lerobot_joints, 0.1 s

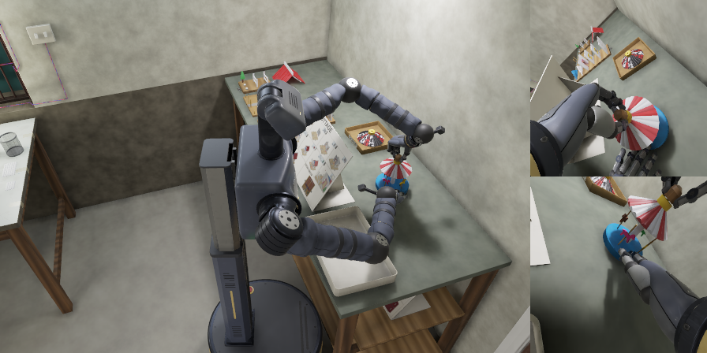R joints 60 -8 -91 62 -132 41 -158, 508 227 3, 3 5 -100, 53 85 6, 30, tips 55 104 74, 27 144 97, 5 154 101, -18 145 97, -40 123 85. L joints 100 39 -118 77 84 -103 148, 564 369 166, 0 0 -100, 39 -92 0, 17, tips 16 -31 124, 24 -63 126, 6 -63 125, -10 -40 61, -21 -40 55. Torso joints 716. Base. Camera 64 -945 1273, -3 74 -68, 100 1 -3
{"right_j1.pos": 60.4, "right_j2.pos": -7.6, "right_j3.pos": -90.6, "right_j4.pos": 62.0, "right_j5.pos": -131.8, "right_j6.pos": 41.3, "right_j7.pos": -158.4, "right_grip.pos": 31, "right_thumb_x.pos": 55.2, "right_thumb_y.pos": 104.0, "right_thumb_z.pos": 73.9, "right_index_x.pos": 27.2, "right_index_y.pos": 143.6, "right_index_z.pos": 96.6, "right_middle_x.pos": 4.7, "right_middle_y.pos": 153.9, "right_middle_z.pos": 101.5, "right_ring_x.pos": -18.0, "right_ring_y.pos": 144.7, "right_ring_z.pos": 97.5, "right_little_x.pos": -39.6, "right_little_y.pos": 122.5, "right_little_z.pos": 85.0, "left_j1.pos": 100.3, "left_j2.pos": 38.5, "left_j3.pos": -118.1, "left_j4.pos": 76.6, "left_j5.pos": 83.8, "left_j6.pos": -102.7, "left_j7.pos": 147.9, "left_grip.pos": 18, "left_thumb_x.pos": 16.2, "left_thumb_y.pos": -30.7, "left_thumb_z.pos": 124.4, "left_index_x.pos": 24.4, "left_index_y.pos": -63.0, "left_index_z.pos": 125.6, "left_middle_x.pos": 5.9, "left_middle_y.pos": -63.4, "left_middle_z.pos": 124.7, "left_ring_x.pos": -9.7, "left_ring_y.pos": -40.1, "left_ring_z.pos": 61.3, "left_little_x.pos": -20.7, "left_little_y.pos": -39.8, "left_little_z.pos": 55.4, "t1.pos": 716.3, "forward.pos": 0.0, "left.pos": 0.0, "turn_left.pos": 0.0}

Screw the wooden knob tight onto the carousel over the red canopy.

{"right_j1.pos": 60.7, "right_j2.pos": -9.0, "right_j3.pos": -91.0, "right_j4.pos": 59.2, "right_j5.pos": -128.9, "right_j6.pos": 43.0, "right_j7.pos": -160.6, "right_grip.pos": 15, "right_thumb_x.pos": 55.2, "right_thumb_y.pos": 104.0, "right_thumb_z.pos": 73.9, "right_index_x.pos": 27.2, "right_index_y.pos": 143.6, "right_index_z.pos": 96.7, "right_middle_x.pos": 4.5, "right_middle_y.pos": 139.7, "right_middle_z.pos": 114.7, "right_ring_x.pos": -18.0, "right_ring_y.pos": 143.9, "right_ring_z.pos": 98.0, "right_little_x.pos": -39.5, "right_little_y.pos": 122.5, "right_little_z.pos": 84.9, "left_j1.pos": 104.1, "left_j2.pos": 44.2, "left_j3.pos": -121.5, "left_j4.pos": 89.9, "left_j5.pos": 72.5, "left_j6.pos": -93.2, "left_j7.pos": 132.4, "left_grip.pos": 3, "left_thumb_x.pos": 16.2, "left_thumb_y.pos": -47.7, "left_thumb_z.pos": 119.4, "left_index_x.pos": 22.7, "left_index_y.pos": -53.6, "left_index_z.pos": 122.7, "left_middle_x.pos": 5.9, "left_middle_y.pos": -55.7, "left_middle_z.pos": 121.8, "left_ring_x.pos": -9.7, "left_ring_y.pos": -40.1, "left_ring_z.pos": 58.3, "left_little_x.pos": -20.7, "left_little_y.pos": -39.8, "left_little_z.pos": 53.4, "t1.pos": 716.2, "forward.pos": 0.0, "left.pos": 0.0, "turn_left.pos": 0.0}
